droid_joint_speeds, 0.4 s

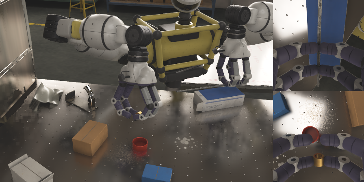R joints -30 124 50 103 -78 87 4, 697 -567 1158, 32 -17 -93, -82 -54 -18, 15, tips 29 -24 208, 29 16 206, -29 23 210, -29 -23 210. L joints 116 13 -82 93 -72 100 -104, 604 -22 1160, 16 -2 -99, -98 11 -16, 0, tips 29 12 211, 29 -12 211, -29 -12 211, -29 13 211. Torso joints 534. Camera 1726 -995 1938, -80 33 -50, 38 92 1

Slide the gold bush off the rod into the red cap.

[-0.17, 0.08, 0.05, -0.17, -0.09, -0.11, -0.73, 0.93, 0.000, 0.000, 0.000, 0.000, 0.000, 0.000, 0.000, 0.000, 0.000, 0.000, 0.000, 0.000, 0.01, 0.11, -0.07, -0.06, 0.24, 0.07, -0.07, 1.00, 0.000, 0.000, 0.000, 0.000, 0.000, 0.000, 0.000, 0.000, 0.000, 0.000, 0.000, 0.000, -0.001]
